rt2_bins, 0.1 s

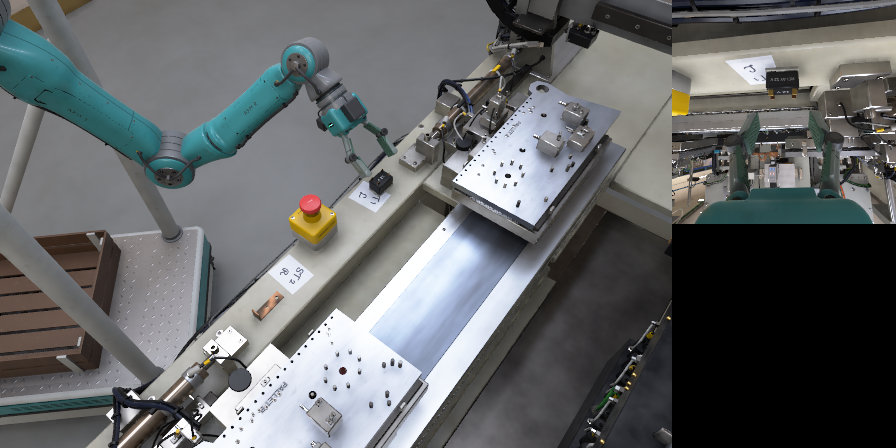R 972 -140 73, 51 -58 -64, 75 66 0, 63. Camera 884 -825 834, 0 58 -81, 99 -8 -6

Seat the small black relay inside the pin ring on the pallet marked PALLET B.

0 128 127 120 129 130 126 88
